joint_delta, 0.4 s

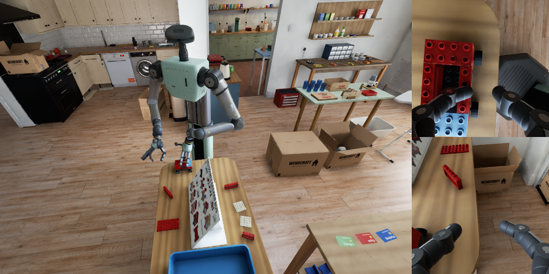R joints -8 30 -45 110 7 -30 107, 461 -37 919, 70 44 -57, 55 -84 3, 47, tips 0 -33 144, 23 102 129, 0 31 146, -23 102 129. L joints -3 37 -37 120 -57 -56 141, 321 99 884, 21 -28 -94, -83 -56 -1, 23, tips 0 24 145, 23 -101 131, 0 -17 143, -23 -103 129. Torso joints 921. Base. Camera 1146 782 1883, -69 -40 -61, -48 88 -3

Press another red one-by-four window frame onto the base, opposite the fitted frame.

R500500500502499498500501t500500500i500500500m500500500r500500500 L506495506500464502529512t500500500i500498498m500487507r500500500 T499 B500500500
